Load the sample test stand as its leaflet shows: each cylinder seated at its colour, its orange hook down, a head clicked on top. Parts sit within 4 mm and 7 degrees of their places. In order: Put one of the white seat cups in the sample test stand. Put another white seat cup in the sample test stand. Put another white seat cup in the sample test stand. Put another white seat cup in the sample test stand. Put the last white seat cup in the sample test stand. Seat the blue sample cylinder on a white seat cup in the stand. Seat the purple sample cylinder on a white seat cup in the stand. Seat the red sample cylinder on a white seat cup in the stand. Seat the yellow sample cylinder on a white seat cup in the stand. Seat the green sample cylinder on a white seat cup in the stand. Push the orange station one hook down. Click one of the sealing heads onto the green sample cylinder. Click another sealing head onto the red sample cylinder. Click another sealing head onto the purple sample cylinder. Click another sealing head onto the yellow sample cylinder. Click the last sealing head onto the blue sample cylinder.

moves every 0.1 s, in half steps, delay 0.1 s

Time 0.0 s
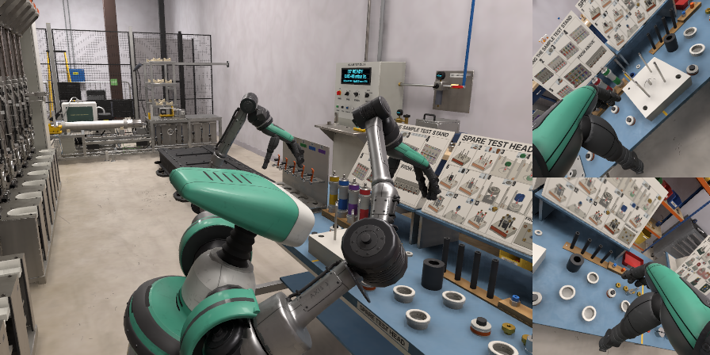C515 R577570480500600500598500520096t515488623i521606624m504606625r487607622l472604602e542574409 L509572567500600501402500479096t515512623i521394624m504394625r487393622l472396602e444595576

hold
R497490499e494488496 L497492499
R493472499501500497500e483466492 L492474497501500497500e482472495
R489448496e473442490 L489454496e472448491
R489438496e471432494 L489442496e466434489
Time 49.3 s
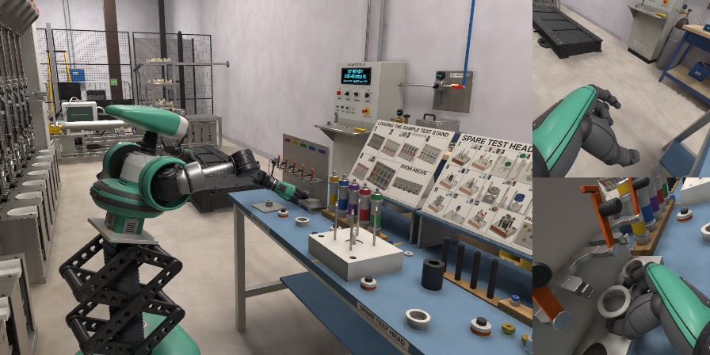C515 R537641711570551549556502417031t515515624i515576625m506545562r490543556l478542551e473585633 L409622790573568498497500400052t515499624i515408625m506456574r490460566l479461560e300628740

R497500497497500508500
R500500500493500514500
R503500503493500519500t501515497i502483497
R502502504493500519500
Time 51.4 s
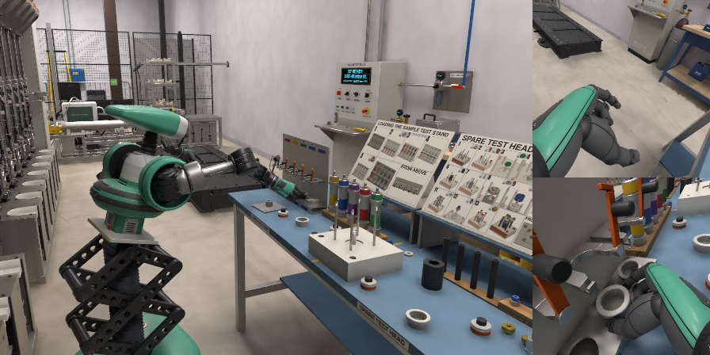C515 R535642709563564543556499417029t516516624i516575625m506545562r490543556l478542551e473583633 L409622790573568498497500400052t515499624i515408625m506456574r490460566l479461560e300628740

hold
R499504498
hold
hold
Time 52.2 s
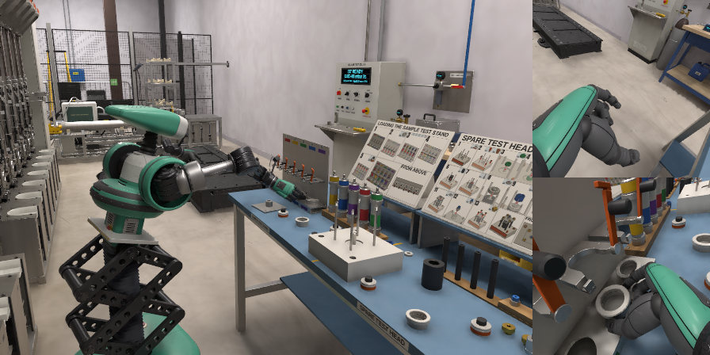C515 R535642709563564543556499417031t516515624i516576626m506545562r490543556l478542551e473583633 L409622790573568498497500400052t515499624i515408625m506456574r490460566l479461560e300628740

Rt500498500i500502500
Rt500498500i500502500
Rt499495500i500507500m500499502r500499501l500499501
Rt499488500i500514500m500499505r500500503l500498504
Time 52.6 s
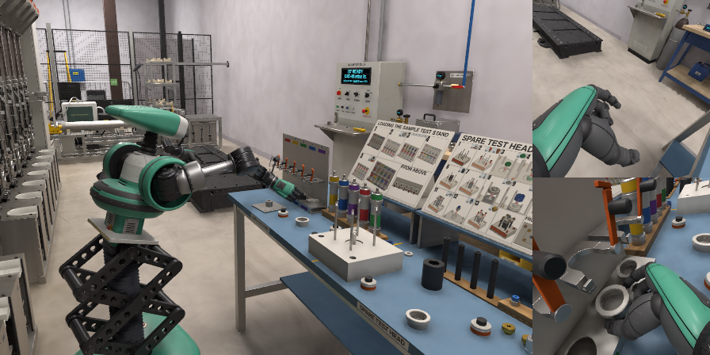C515 R535642709563564543556500417037t517511624i516581626m506545563r490543556l478541552e473583633 L409622790573568498497500400052t515499624i515408625m506456574r490460566l479461560e300628740

Rt498488500i499514500m500499506r500499504l500499503
Rt498490499i499506499m500500506r500498507l501499505
Ri499500500m500500506l501499504
Rt498500500m500500506r500499505l501499504
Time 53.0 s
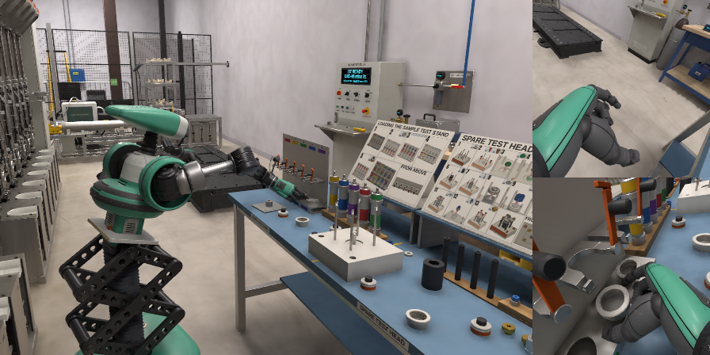C515 R535642709563564543556500417052t516500624i515590625m506544571r490541563l479539557e473583633 L409622790573568498497500400052t515499624i515408625m506456574r490460566l479461560e300628740

R500498500t499507501i500494501m500499503
R501492502499502503500t500514501i500488500m500500499r500500499l500500499
R504486505498502505500t501519500i501483499m500500497r500500497l501500497
R507484506496500506500t500498500i500505500m500500501r500500501l500500501
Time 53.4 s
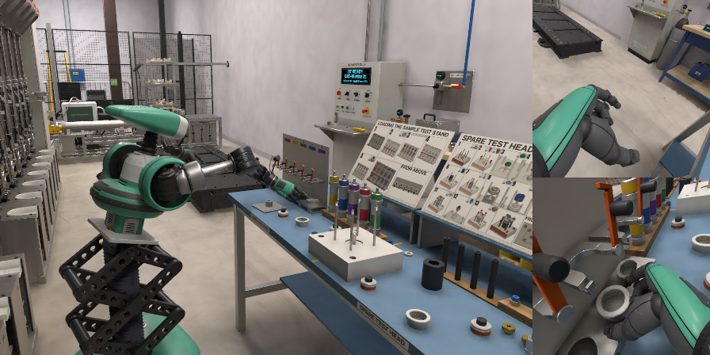C515 R535641709563566542556500417034t515512625i515579626m506544572r490541563l479539557e473583634 L409622790573568498497500400052t515499624i515408625m506456574r490460566l479461560e300628740

R506484504496500506500i500511500r500500502l500500502
R503490501497500503500t499490499i499512499
Rt500496499i500504499r500500501
Rt500499500
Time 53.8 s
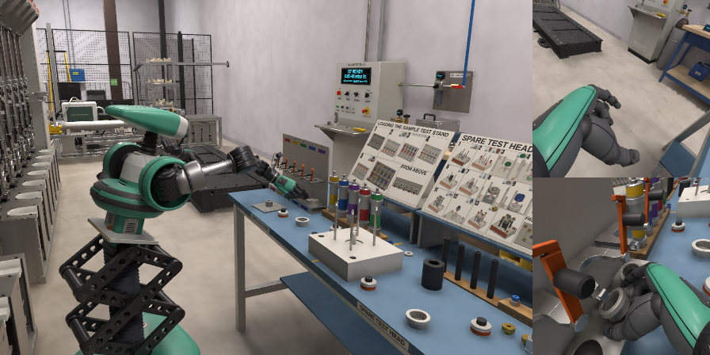C515 R536639710561568541556500417048t515504624i515590625m506544574r490541566l479539559e472582634 L409622790573568498497500400052t515499624i515408625m506456574r490460566l479461560e300628740

R500498500i500499500
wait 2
R504500500503500503500
R510502502507500506500
R512504503510500507500
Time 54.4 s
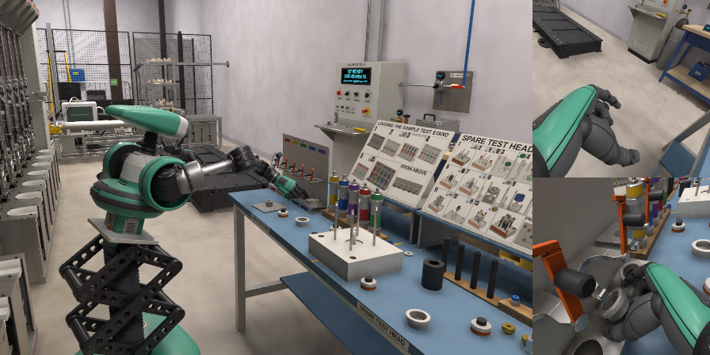C515 R536639710560568542556502417048t515504625i515590625m506544574r490541566l479539559e473583634 L409622790573568498497500400052t515499624i515408625m506456574r490460566l479461560e300628740

R512504503510500507500
R512504501510500507500
R512502501509500505500
hold
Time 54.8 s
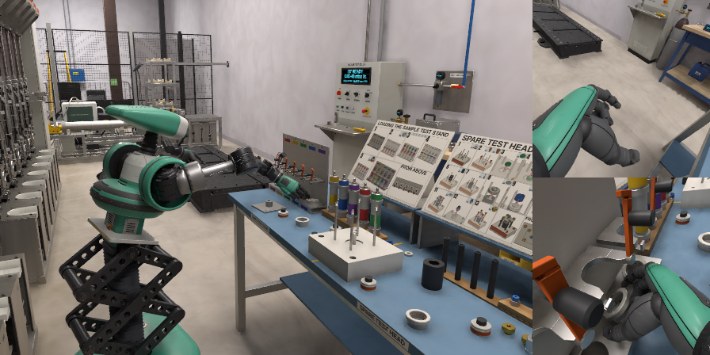C515 R539640711557568546555510417048t515504625i515590625m506544574r490541566l479539559e473584633 L409622790573568498497500400052t515499624i515408625m506456574r490460566l479461560e300628740

hold
hold
hold
hold
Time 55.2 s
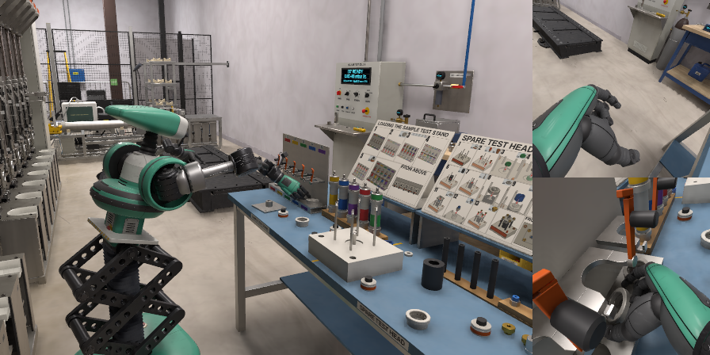C515 R539640711557568547555511418048t515504625i515590625m506544574r490541566l479539559e474584633 L409622790573568498497500400052t515499624i515408625m506456574r490460566l479461560e300628740

hold
R499500498497492497500t500502500i500498501
R498500496490486493500i500495501
R497500495487482491500t500507500i500490500m500500498r500500498l500500499
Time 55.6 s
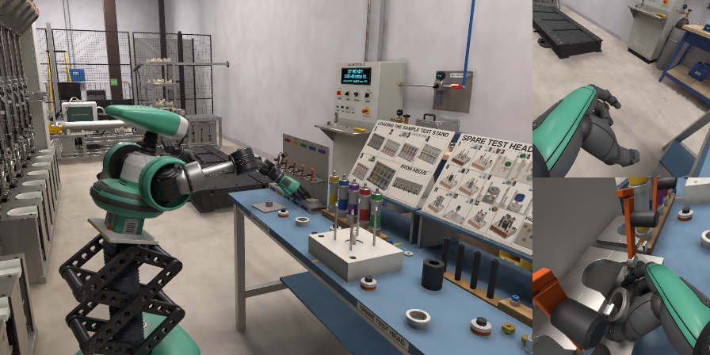C515 R539640711556568548559508420045t515505625i515587626m506544574r490541566l479539559e474583631 L409622790573568498497500400052t515499624i515408625m506456574r490460566l479461560e300628740

R497500497487482491500t500513500i501486499m500500497r500500497l501500497
R497502497492488493500t500516499i501486499m500500497r500500497
Rt500496500i500508500m500500502r500500502l500500502
R501498497500500500500t500493499i499512500r500500502l500500502
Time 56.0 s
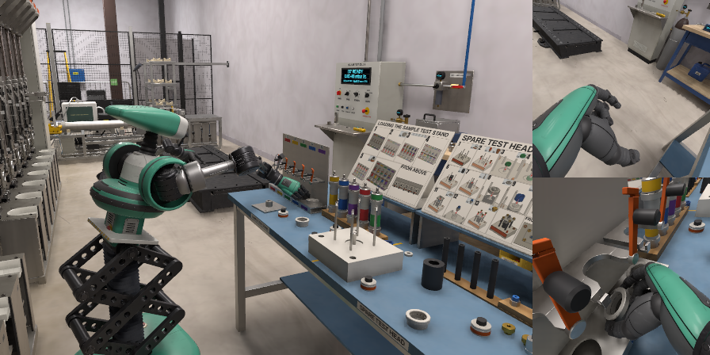C515 R538640711555568549566500425033t515513625i515578625m506544571r490541563l479539557e475582630 L409622790573568498497500400052t515499624i515408625m506456574r490460566l479461560e300628740

Rt500492499i499513499r500500502
Rt500497500i500504500r500500501l500500501
Ri500499500
Rt500501500
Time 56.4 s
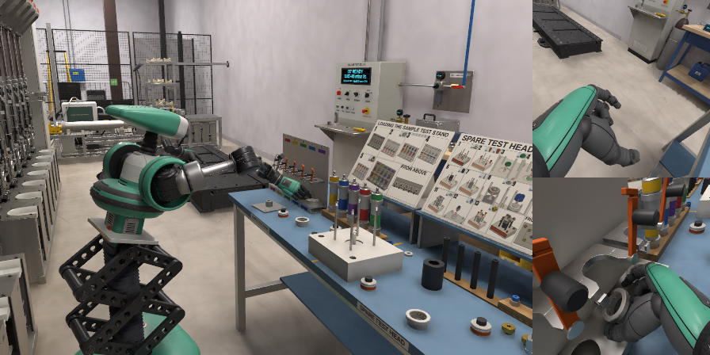C515 R539640710555568548566500425047t515505624i515590625m506544574r490540566l479539559e475582629 L409622790573568498497500400052t515499624i515408625m506456574r490460566l479461560e300628740

R500500500499496498500t500501500i500498500
R501500502496490495500
R501498502493484494500
R502498504493484494500
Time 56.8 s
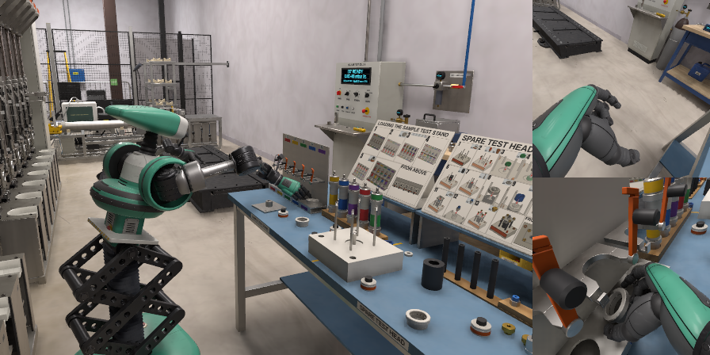C515 R539640711554568550569498428045t515506624i515588625m506544574r490540566l478539560e475581628 L409622790573568498497500400052t515499624i515408625m506456574r490460566l479461560e300628740

R503498501496488495500
hold
R500500500
hold
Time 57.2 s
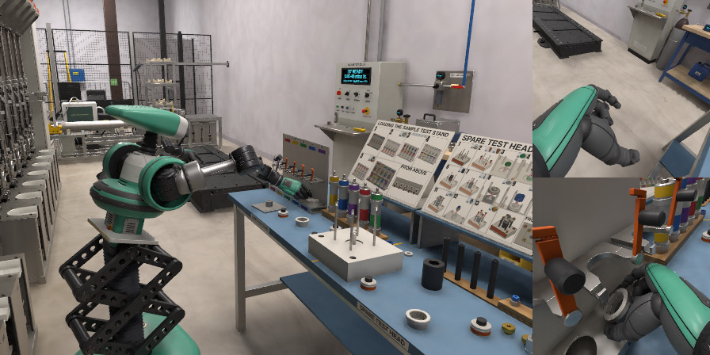C515 R539640711552568551574494433045t515506624i515587625m506544574r490540566l478539560e475581627 L409622790573568498497500400052t515499624i515408625m506456574r490460566l479461560e300628740

hold
hold
Rt500501500i500499500
Rt500506500i500493500
Rt500512500i500488500
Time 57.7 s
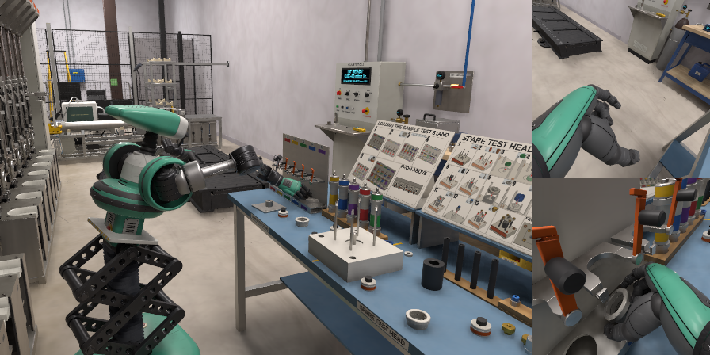C515 R539640711552568551574494433042t515508624i515585625m506544574r490540566l478539560e475581627 L409622790573568498497500400052t515499624i515408625m506456574r490460566l479461560e300628740

Rt500511500i500488500
Rt500498500i500492500
Rt500503500i501495500r500500499l500500499
Rt501511499i502490499m500500497r500500497l501500498
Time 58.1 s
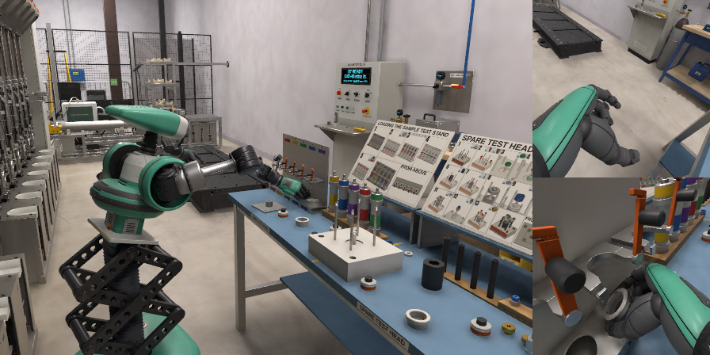C515 R539640711552568551574494433037t515510625i515579626m506544574r490540566l478539560e475581627 L409622790573568498497500400052t515499624i515408625m506456574r490460566l479461560e300628740

Rt501518498i502486498l501500497
Rm500500497r500500497
R500498500t501518498i501483497m500500497r500500497l501501497
Rm500500497r500500497
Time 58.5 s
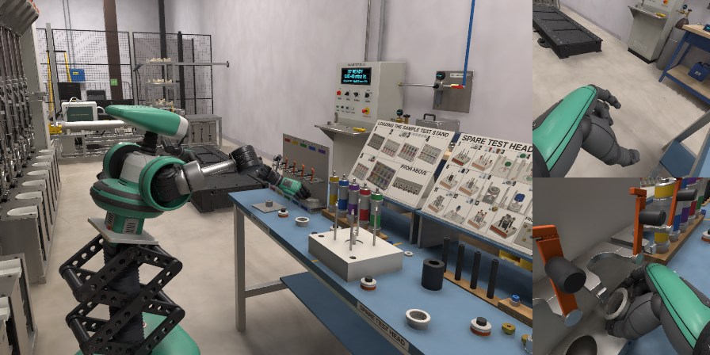C515 R539640711552568551574494433034t515512624i515579626m506544570r490540562l479539556e475581627 L409622790573568498497500400052t515499624i515408625m506456574r490460566l479461560e300628740

R499494498m500500497r500500497l500501498
R498490496m500500497r500500497l500500498
R495490494503500501500
R493492490503502503500m500500497r500501497l500501498
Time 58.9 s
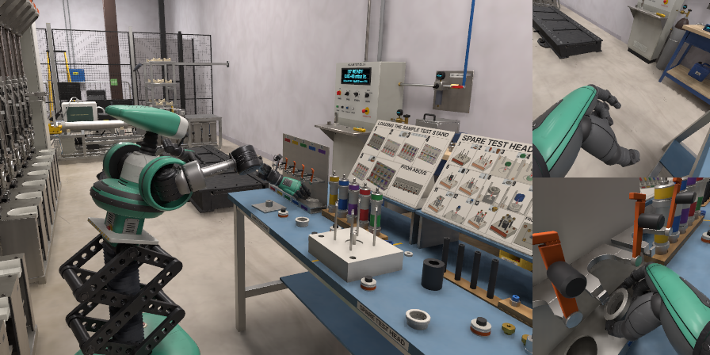C515 R538639710552568552574495433034t515512624i515579625m506544566r490540558l479540553e476580626 L409622790573568498497500400052t515499624i515408625m506456574r490460566l479461560e300628740

R491496489504504505500
R491498489504508505500
R489500490503510503500m500501498r499501499l500501499
R489500490503514503500
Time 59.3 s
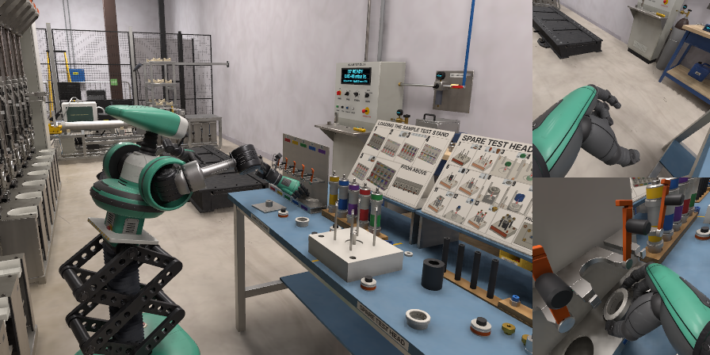C515 R536639708553568551570499429035t515512624i515579625m506544564r490542557l478541552e476579625 L409622790573568498497500400052t515499624i515408625m506456574r490460566l479461560e300628740

R490502493502514504500
R492504497501516502500
R495504498
R496504500500506500500
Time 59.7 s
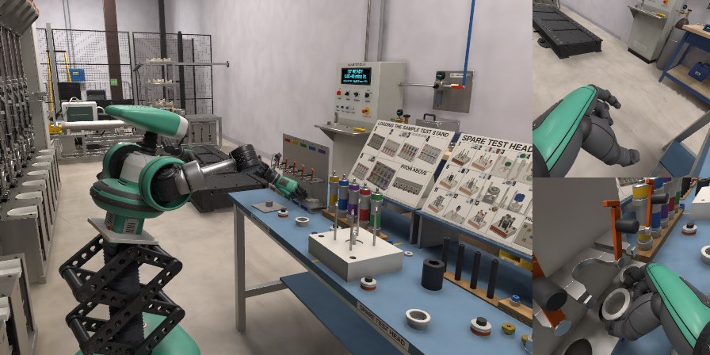C515 R535639707556568547564500423035t515512624i515578625m506545563r490542556l478542551e475580627 L409622790573568498497500400052t515499624i515408625m506456574r490460566l479461560e300628740

hold
hold
R498502496
R496504495498504501500
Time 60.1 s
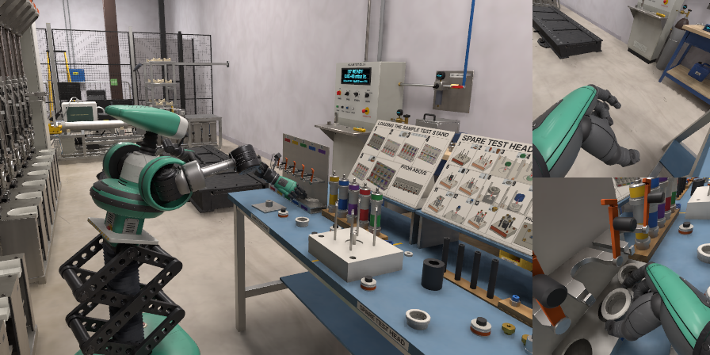C515 R535639707557568546563500422035t515512624i515578625m506545563r490542556l478542551e475580627 L409622790573568498497500400052t515499624i515408625m506456574r490460566l479461560e300628740

R493504494
R491506495500504500500
hold
R497504499500502500500
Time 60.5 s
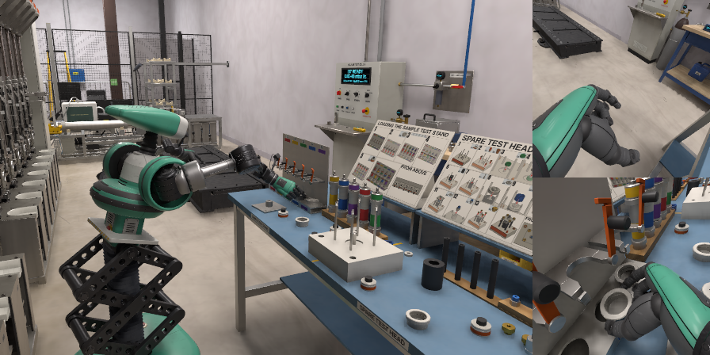C515 R533640706558568545561500421035t516512624i515578625m506545563r490542556l478542551e475580628 L409622790573568498497500400052t515499624i515408625m506456574r490460566l479461560e300628740

hold
hold
R504494505500500500500
R509488509501500497500
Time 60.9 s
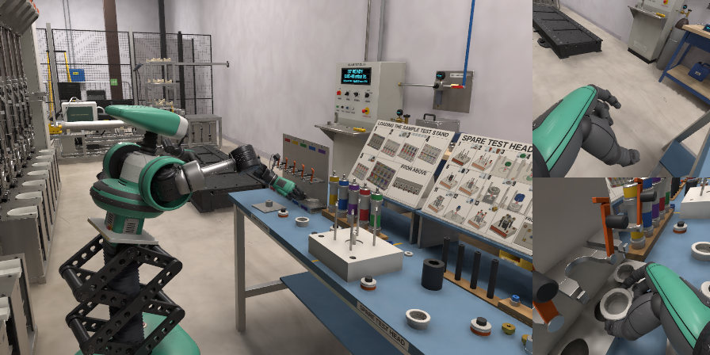C515 R534639706559568544561500420035t516512624i515578625m506545563r490542556l478542551e475580628 L409622790573568498497500400052t515499624i515408625m506456574r490460566l479461560e300628740

R512488512504500494500
R512494512504500489500
R511500510506500489500
R511502510506500489500
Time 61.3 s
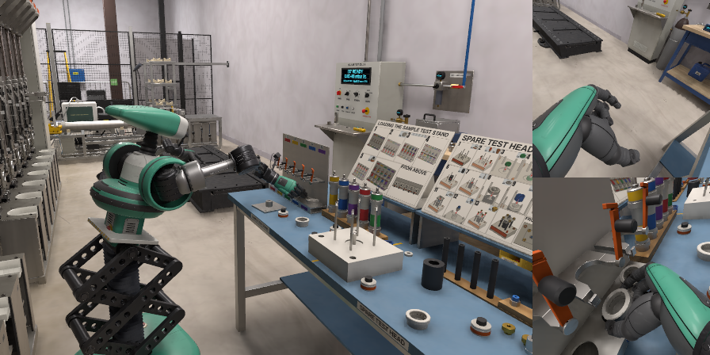C515 R536638709563563546560498420035t515512624i515578625m506545563r490542556l478542551e474581630 L409622790573568498497500400052t515499624i515408625m506456574r490460566l479461560e300628740

R509502511506500489500
R509500509504500489500
R507500506503500492500
R503504501
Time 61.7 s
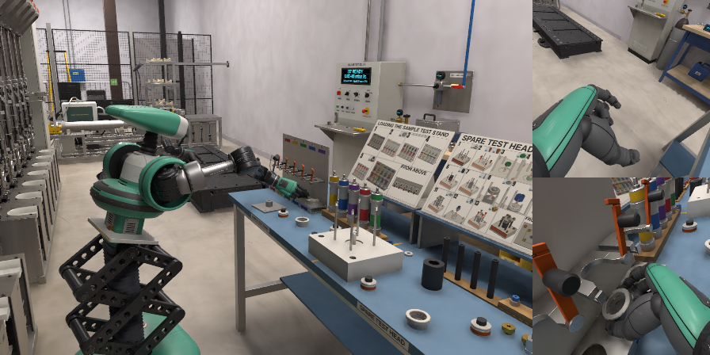C515 R539638711567557548560497420035t515512624i515578625m506545563r490542556l478542551e473583632 L409622790573568498497500400052t515499624i515408625m506456574r490460566l479461560e300628740

R500506500
R499506498
R499506498
R497506499
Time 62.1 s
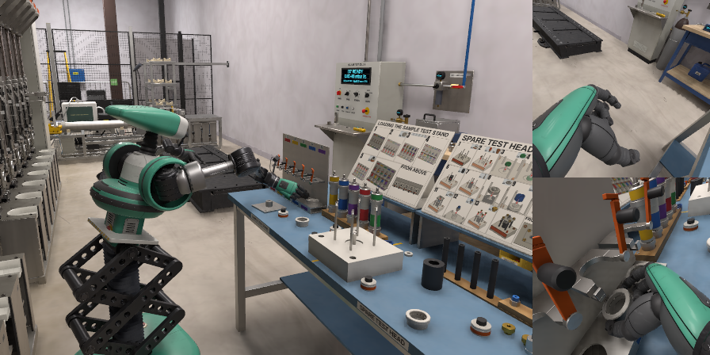C515 R539639711567557548560497420035t515512624i515578625m506545563r490542556l478542551e474584633 L409622790573568498497500400052t515499624i515408625m506456574r490460566l479461560e300628740

R495504498
R492502497
R497500497497500508500
R501502502493498514500
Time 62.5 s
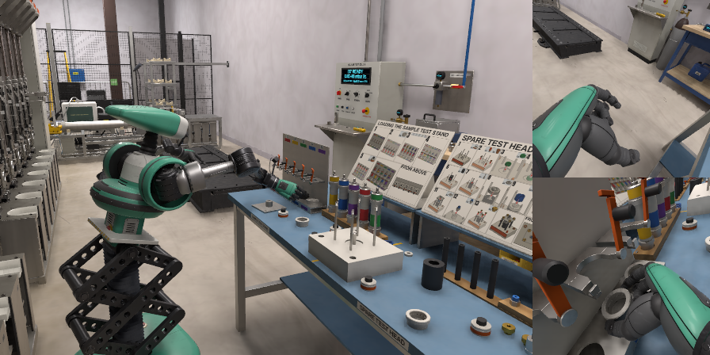C515 R538640710566558548560497420035t517512624i515579625m506545563r490542556l478542551e474584632 L409622790573568498497500400052t515499624i515408625m506456574r490460566l479461560e300628740

R503504503493498519500t498517498r500501499
R503506503492500517500
R503510501494500511500
R503514501
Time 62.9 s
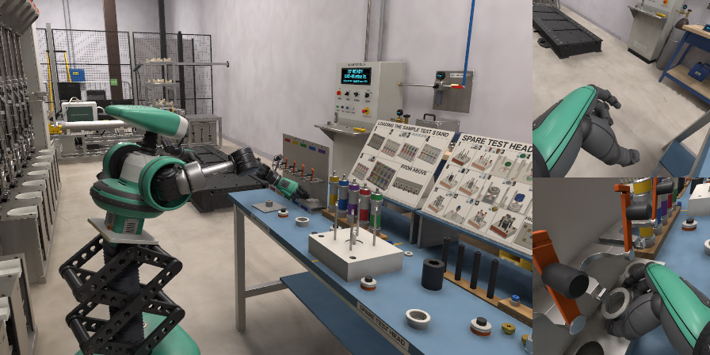C515 R538641711559567545561500421032t516513624i515576625m506545563r490543556l478542551e473584633 L409622790573568498497500400052t515499624i515408625m506456574r490460566l479461560e300628740

R502512499
R502508499
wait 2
R499500498
R497492497
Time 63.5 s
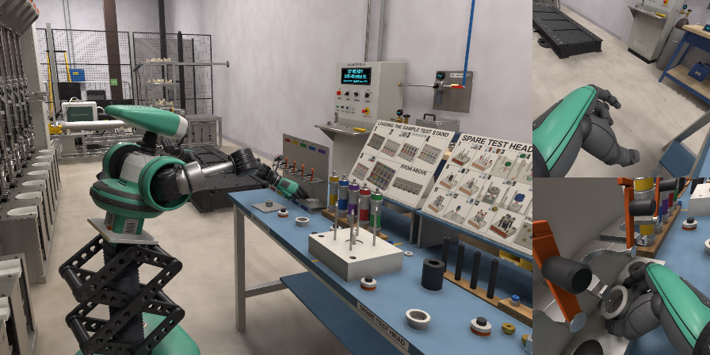C515 R538642711559567545561499421032t516513624i515576625m506545563r490543556l478542551e473584633 L409622790573568498497500400052t515499624i515408625m506456574r490460566l479461560e300628740

R495490494
R491490491
R489494490
R488498488
